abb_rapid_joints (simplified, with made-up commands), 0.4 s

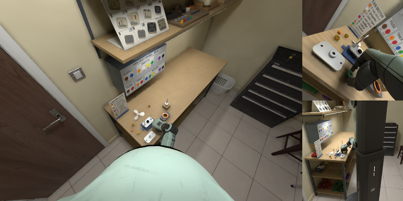R joints 16 -1 86 36 -63 -82, 539 -14 23, 18 -9 -98, 61 79 4, 12, tips 20 35 148, 21 77 150, 8 54 76, -13 52 68. Torso joints 805. Base. Head 5 52. Camera 105 6 978, 61 5 -79, 9 -100 0
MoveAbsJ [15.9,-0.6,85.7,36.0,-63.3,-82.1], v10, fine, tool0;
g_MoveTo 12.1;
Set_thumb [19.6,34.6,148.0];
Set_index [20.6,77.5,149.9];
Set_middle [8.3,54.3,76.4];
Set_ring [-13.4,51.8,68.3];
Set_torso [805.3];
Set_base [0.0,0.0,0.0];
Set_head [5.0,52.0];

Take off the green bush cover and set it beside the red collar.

MoveAbsJ [15.8,-0.6,85.3,36.1,-62.9,-82.3], v10, fine, tool0;
g_MoveTo 0.0;
Set_thumb [20.6,37.7,148.0];
Set_index [21.1,74.6,148.8];
Set_middle [8.3,53.3,78.0];
Set_ring [-13.4,50.7,69.4];
Set_base [-0.1,0.0,0.0];
Set_head [5.1,52.0];
